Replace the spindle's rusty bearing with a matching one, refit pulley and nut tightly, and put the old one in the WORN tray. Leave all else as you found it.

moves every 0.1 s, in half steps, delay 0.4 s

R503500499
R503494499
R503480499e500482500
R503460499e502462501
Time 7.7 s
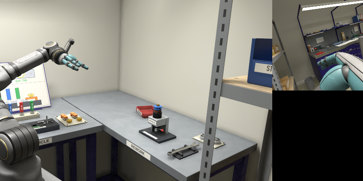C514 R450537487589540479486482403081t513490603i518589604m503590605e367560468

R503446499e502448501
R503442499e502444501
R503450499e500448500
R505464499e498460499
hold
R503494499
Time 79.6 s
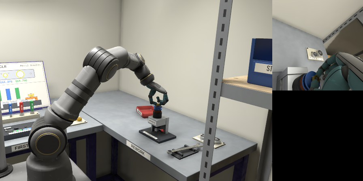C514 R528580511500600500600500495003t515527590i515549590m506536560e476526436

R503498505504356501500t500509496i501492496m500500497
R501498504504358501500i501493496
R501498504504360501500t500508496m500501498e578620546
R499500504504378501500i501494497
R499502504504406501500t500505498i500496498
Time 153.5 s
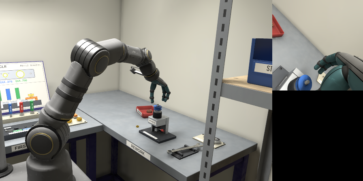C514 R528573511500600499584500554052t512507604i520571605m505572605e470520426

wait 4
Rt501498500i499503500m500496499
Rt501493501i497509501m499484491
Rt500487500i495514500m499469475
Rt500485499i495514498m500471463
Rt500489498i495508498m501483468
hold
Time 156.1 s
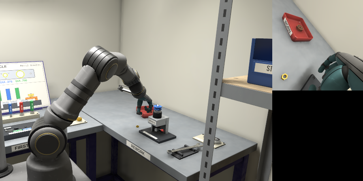C514 R514598529500600499574500567018t514518591i514562592m505537563e476527437

R500500500t500502498i500495498m500500498
Rt500499500i500499500m501500500
Rt500503499i500497499m500500499
R502502499500498500500t500500501i499502501m500500501
R503512497500494500500i500502501
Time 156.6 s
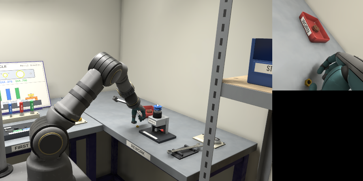C514 R508611535500600500569500572014t514521591i514557591m505537563e478531444

R505520497502492501500
R502528499
R502526499
R502522499
R502514499
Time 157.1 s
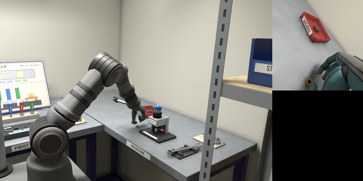C514 R508612535500600500568500574012t514522591i514557592m505537562e479531444

hold
hold
R501502498
Rt500505500i500495500
hold
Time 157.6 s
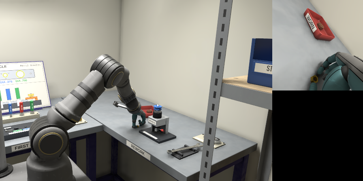C514 R509616535500600500566500575013t514521591i515557592m505537562e480533445

Ri500495500
Ri501495501
hold
Rt501502500i501495500
Rt501498499i500499499
Rt501501498i500498498m500500499
Rt500503498i500497498m500500497
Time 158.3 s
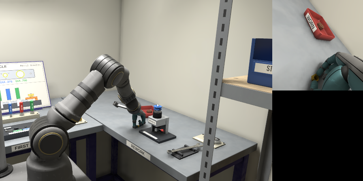C514 R509617535500600501566500575005t514526591i515551591m505537562e480533445

hold
R500496500t500504499i500497499m500500497
R500488500i501496499m500500497
R500480500
R502476499t501504499m500500497
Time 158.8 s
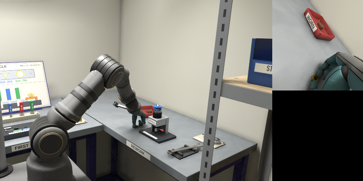C514 R509617535500600500566500575004t515526590i516549591m505537562e480533445

R502474499i500496499
R501474498
R500480500t500505498i500495498m500500498
R500488500
hold
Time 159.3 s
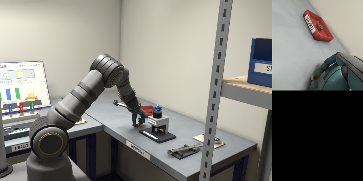C514 R509614535500600500566500575003t514527590i516548591m505537557e479532444

Rm500501498
hold
hold
R510474488500484500500e514500473
R519448478500470500500e526498449
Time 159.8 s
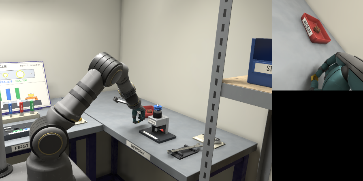C514 R509611535500600500566500575003t514527590i515548592m505537554e479531443

R528430471500460500500
R528424469500456500500
R526424470499456502500
R526422470500456500500
R528422469500456500500
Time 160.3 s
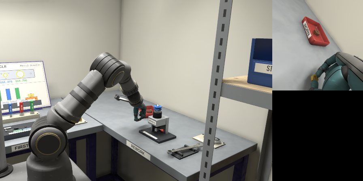C514 R510606533500600500558500581004t514527590i515548592m505538553e480531440

R528424469500454500500
R528424469500454500500
R528426471500454500500
R528432471500456500500e529538494
R526442470500456500500
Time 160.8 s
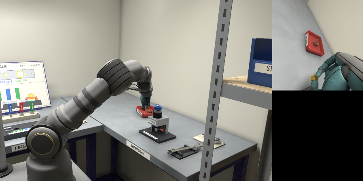C514 R516590527500600500530500595004t514527590i515548592m505538553e488534427

R526460468499456502500
R526474468500456500500
R528488471500456500500
R526498470500456500500
R526512470498456499500
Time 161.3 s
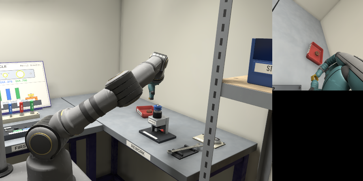C514 R522575521500600500497500600004t514527590i515548592m505538553e494541423

R523524471500458500500
R518522480500470500500
hold
hold
hold
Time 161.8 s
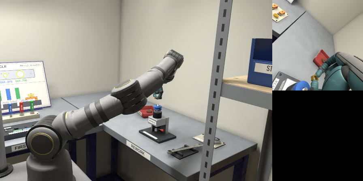C514 R527574514500600500465500594004t514527590i515548592m505538553e498548427

hold
R500504500t501506498i502493496
R500508500498500499500
R501512498t501507498i502492496
R501512498
R501510498
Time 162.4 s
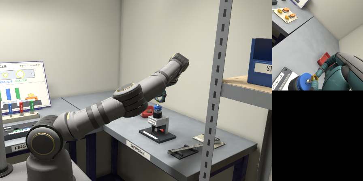C514 R529576512500600500456500590004t514527590i515548592m505538553e499551429

R500508500
R500508500
R500508500500502500500
R501506498500512500500
R501502498500528500500
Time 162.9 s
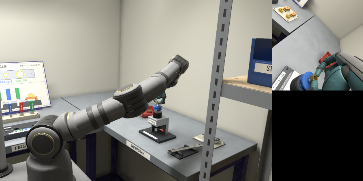C514 R529579512500600499456501590003t514527591i517547592m505538553e499552429

R503500497500566500500e487466440
R504500495500602500500
R502500494502628501500
R502502494502638501500
R500504494502640501500e387378516
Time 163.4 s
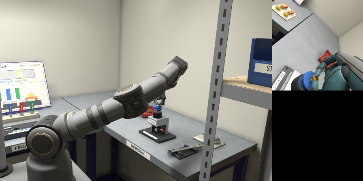C514 R529580512500600499462501592003t514527591i517547591m505538553e499551426

R500504494500642500500
R500502494501642498500e398426576
R500496494501644496500
R498494493501644496500t503507497
R497494495499640496500
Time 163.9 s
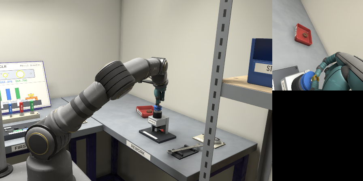C514 R529580511499600499546502589003t513527591i517547591m505538553e486531417

R497496497499620496500e515534584
R497496497499594496500
R497498497499558498500
hold
hold
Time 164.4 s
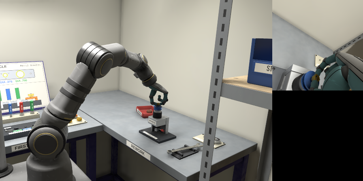C514 R529580510498600500600502506003t514527591i517547591m505538553e472523434

hold
hold
R499496502500488500500t501504499i499496498
R499496502500472500500t499500500i500499500
R499496502500434500500t500499500i500501500
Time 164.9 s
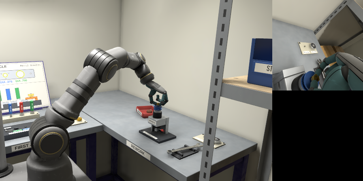C514 R528580510500600500593500463003t515527591i517547592m505538553e475528444

R500498500502396501500t500498499i501501499e478460420
R500498500502370501500t500498499i500502499
R502500501500362500500t500497500i500502499e503482407
R501500502500360500500t500497500i501503499
R503498503502358501500t500499500
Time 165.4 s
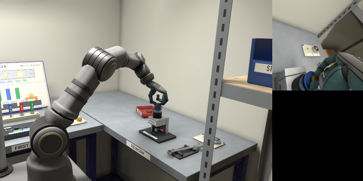C514 R528580511499600500598500478005t514526591i517548593m505538553e474526441

R506494502504358499500e607584419
R506492502504358499500i499502500m500499502
R506494502504358501500t500501500m500499506
R504500501502362501500t500503500i497498500m500499510
R501504502502380501500t500505500i498496500
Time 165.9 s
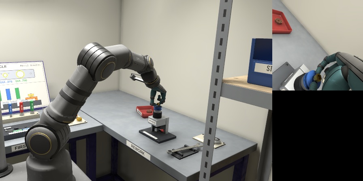C514 R528581511499600498572502569010t514522590i518553591m505538553e477524422

R499506504502408501500m500500504
R499504502500454500500t500504500i500497500
R499500502500500500500t500499500i500499500e503506503
R500498500498556499500t501505497i501494497m500500499e486470454
R502498499500600500500t501511493i502489493m500500497
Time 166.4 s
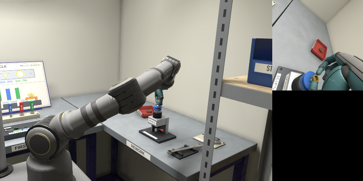C514 R529579512500600499480501598007t514525590i515552591m505536561e498547421

R501500496500628500500t502514492i503488492
R499500496502638501500t501512494i502490494m500500497
R499502496500640500500i502489495m500500497
R499502496500642500500t502511495i502490495e380398558
R499502496500642500500t502510496i502491496m500500497
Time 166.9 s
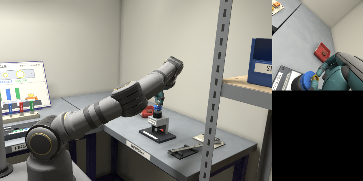C514 R529580512500600499487501599003t515527590i515549590m505536561e497546420

R499498496501644498500t502508497i501493497
R499496496501644496500t502507498i501494498m500500497e471496590
R499496498499640496500t502506498
R499498498499620496500i501495498m500501498
R498498499499592496500t501504498i500496498
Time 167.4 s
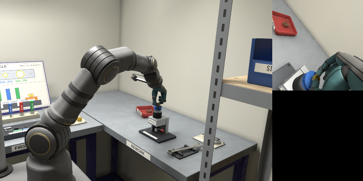C514 R529580511498600499577502563001t514528589i516548590m505536557e476524424

R498500499499546498500t500502499i500499499m500500501
R498500499498500499500t500500499i500501500
R500500500498444499500t500499500i500501500
R502500501498400499500t500498500i500502500e482466428
R502500499500372500500t500497500
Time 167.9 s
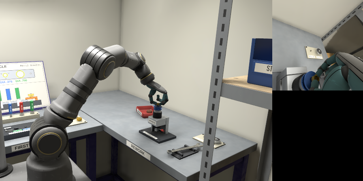C514 R528580511499600501597501476003t514527590i515548591m505537553e473526441

R502500499499362502500t500496500i500503499
R502500501500358500500t500498500e535508410
R501498504502358501500t500501500
R503494503504358499500t500501500
R506492502504358499500i500501500m500500502
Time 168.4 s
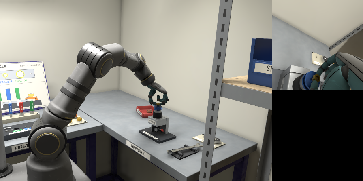C514 R528580511499600500599501514006t514525590i515551591m505537555e471523433

R506494502504358501500t501500501i500501501m500500505e617630485
R506498502502362501500t501502501i500498501m500500507
R503502503501380502500t501505501i500496501m500500506
R499504502501408502500
R497504503501454502500t500504500
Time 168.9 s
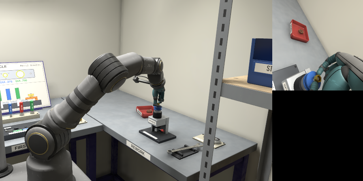C514 R528580511500600498538502593009t514524590i515553591m505537555e486532417

R498502501500500500500t500501498i500498498
R500500500499556498500t501507495i502492495m500500498e485466454
R502498499499602498500t501512493i502488493m500500497
R501498498500628500500i502490495
R499498498502638501500t502512495m500500497
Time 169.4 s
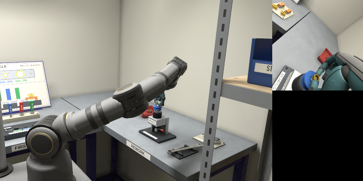C514 R529580512500600500461500592004t515527591i515550592m505536562e499551426

R499500498502640501500t502510496i501492496m500500497
R499502496500642500500t503509496i499493497e380398560
R499500496501642498500t504507497i499495498m500500497
R501498496501644496500t504506498i500496499
R499496496501644496500t503505498m500500497e472500588
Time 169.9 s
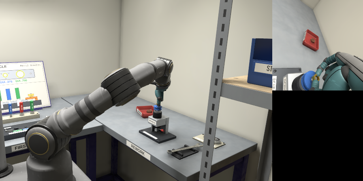C514 R529580512500600499526501596001t513528590i518547590m505536559e490536416

R499496498501640496500i501496499
R499496498499620496500t501504498i500496498m500501498
R498498499497592497500t501503499i500498499
R498498499497546497500t500501500i500499500m500500501
R498498499498500499500t500500499i500501500
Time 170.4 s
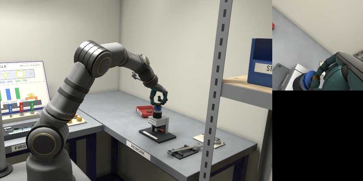C514 R529581511498600500593502536002t515528590i516548591m505537555e471522431

R500498500500444500500t500499500i500501500
R500500500499400502500t500498500i500502500e482464428
R500500500499372502500t500498500i500502500
R502500501500362500500t500497500i500503500
R501500502500360500500t500499500i500502499e534506412
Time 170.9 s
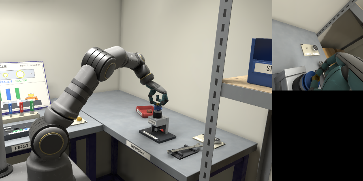C514 R528580511500600501596500471004t514526590i515549592m505537554e473527443

R503498503502360499500i500501499
R506494502504358499500
R508492502504358499500i500501500m500500503
R506494502504358501500m500500505
R504498501501362502500i499501500m500500505e597628531
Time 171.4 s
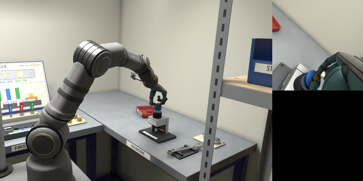C514 R528581511499600498585502553009t514524590i515553592m505537555e472522427

R501502502501380502500m500500504
R499504502501406502500m500500503
R498504501502442501500
hold
hold
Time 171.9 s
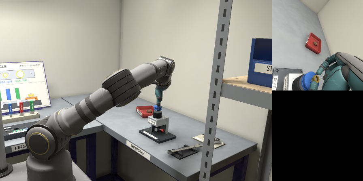C514 R529580512500600499498501600009t514524590i515554591m505537559e495542418

hold
hold
Rt500503500i500498500
Rt500505500i500495500
hold
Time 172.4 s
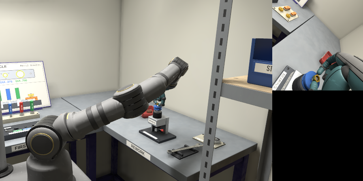C514 R528580512500600500456500590009t514524590i515555591m505537562e499551427

Rt500500499i500499500
Rt501505497i501495497m500500499
Rt501510494i502491494m500500497
Rt501506497i501495497
R501498502500510500500t501507498i501495499m500500497
R501496502500528500500m500500497
R502496501498566499500i501495498
R502498501498602499500t501508496m500500497e458426431
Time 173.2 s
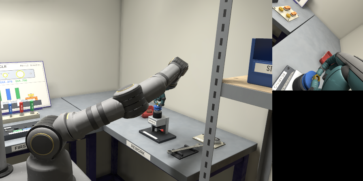C514 R529580512500600500456500590003t515528589i515549590m506537561e499551427

R501500498500628500500t500508496
R501500498502638501500t500506497i500497498m500500498
R499502498502642501500m500500498
R501502498500642500500m500501498e380402560
R501500496501642498500t502507497
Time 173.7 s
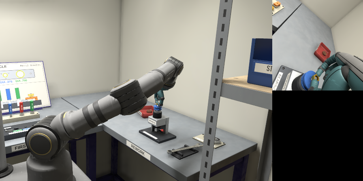C514 R529580512500600499487501599003t515527590i516549591m506537556e496545420

R501496496501642498500
R501494496501644496500t503508497i501496498e474500586
R501494498499640496500t502508497i501495498
R501496498499620496500t502509497i501493498
R501498498497592495500t501507497i500495498
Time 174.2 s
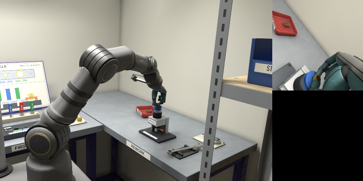C514 R529581511498600499577502563003t513528590i515549590m506537553e475523424

R499498498499548498500t500502499i500499499
R498498499498502499500t500500499i500501499
R500498500499444502500t500499499i500502499
R502498501499400502500t501498500i500502500
R502498499500372500500t501497500i500502500e482464413
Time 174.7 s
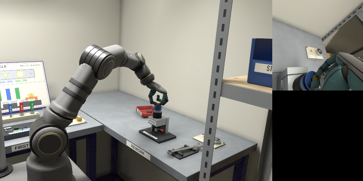C514 R528580511499600501597501476003t514528590i515548591m506538553e473526441

R502500499500362500500
R502500501500358500500t500499500e534506412
R503500503501358498500
R505496504502358499500
R506492502504358499500e626610441
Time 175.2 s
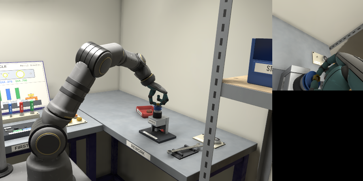C514 R528580511499600500599501514007t514525590i515552590m506538553e470522434

R506492502504356501500i500501500m500499504
R504496499503360503500t500502500i500499501m500499509
R501502502503380503500t500504500i500497501
R499504504501408502500t500504500
R499504504502454501500t500500501i499500500
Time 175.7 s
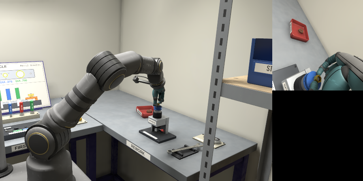C514 R528581512500600498538502592008t514524590i515553590m506538553e485531418

R499500502500500500500t500503498i500498498
R500498500500556500500t501509496i502493496m500500498
R501498498498600499500t502514493i503488493m500500497e459428434
R501500498500628500500i502490495
R499500498500638500500t502514493i499489494m500500497
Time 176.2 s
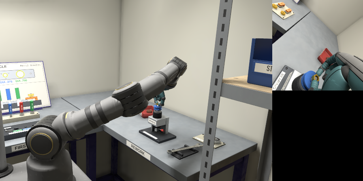C514 R529580512500600500461500592005t514526591i515551591m506537562e499550426

R497502497500642500500t503512494i497491496
R497504497500642500500t504511495i497492496m500500497e375400563
R499500498501644498500t505509496i495494497
R501496498501644496500t505507497i496496498m500500497
R501496496501644496500t505506498i498496499e472500586
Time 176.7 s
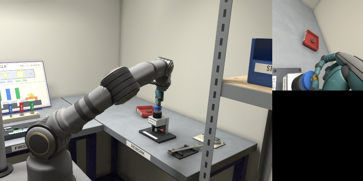C514 R529580512500600499526501597002t513528590i520547590m506537559e489535417

R501496496500640494500t504506498i500497499m500500498
R499498498499622496500t503506498m500501498
R499498498497594495500t501504498i500498499m500501499
R498498499499548498500t500502499i500499499m500500501
R498498499499500498500t499500500i500500499
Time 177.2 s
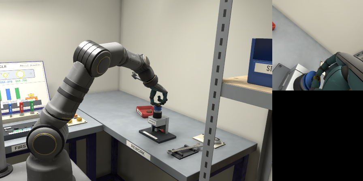C514 R528581511497600500596503527002t514528590i515548590m506537555e470522432

R500498500500444500500t500499500i500501500e488476455
R502498499500400500500t500498500i500501500
R502498499500372500500t500497500i500502500
R502500501500362500500t500496500i500502500e497478413
R501500502500358500500i500502500
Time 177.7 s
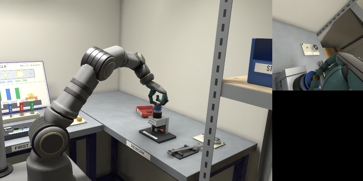C514 R528580511499600500595501470003t515527590i515550591m506537554e473527443

R503500503502358501500t500499500
R506496502504358499500m500500501e608576417
R506492502504358499500t500501500i500501500m500499504
R506492500504358501500m500500505
R506496502503362503500t500502500i500498500m500500507
